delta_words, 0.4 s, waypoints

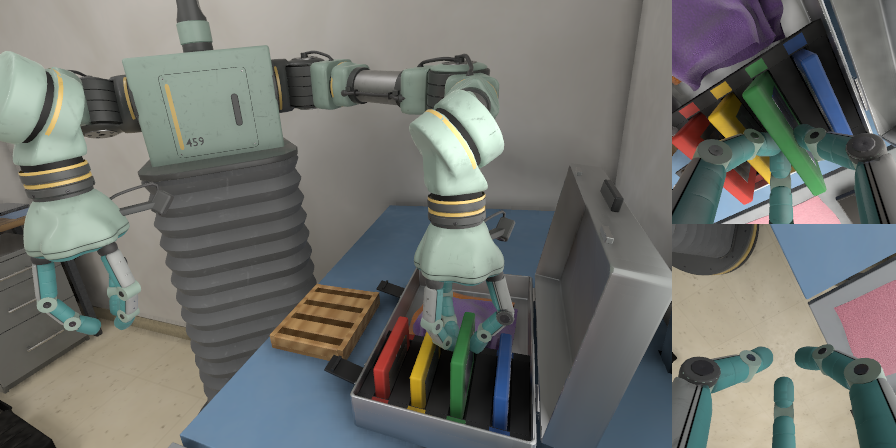R -293 228 382, 0 100 0, 12 0 -99, 22, tips 0 -19 146, 16 10 147, -17 9 147. L 114 307 380, 0 100 -7, 91 -3 -42, 8, tips 0 17 146, 6 -7 143, -6 -7 143. Base. Camera 1204, -4 35 93, 99 11 0

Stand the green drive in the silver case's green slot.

R left 1t500499500i500500500m499501500 L left 3 down 21 near 5 tipaway 2 tipright 2 close 8t500479489i484513487m517514486 B500500500
